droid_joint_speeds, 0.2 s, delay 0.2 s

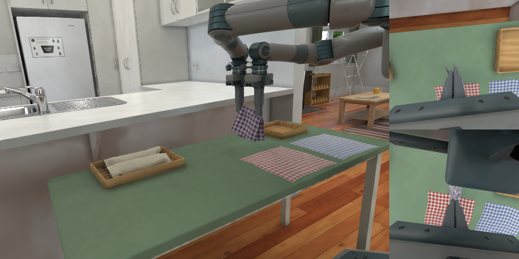R joints 74 -6 -83 79 72 -95 80, 555 171 178, 1 0 -100, 6 -100 0, 2. L joints 91 30 -106 86 92 -74 -121, 670 177 177, 0 0 -100, 6 -100 0, 2. Torso joints 738. Base. Camera -260 1013 413, 82 -51 -25, -54 -84 -5

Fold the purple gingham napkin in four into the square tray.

[0.01, 0.12, 0.03, 0.09, 0.04, 0.00, -0.16, 1.00, 0.01, -0.08, 0.01, -0.06, 0.01, -0.03, 0.19, 1.00, 0.000, 0.000, 0.000, 0.00]
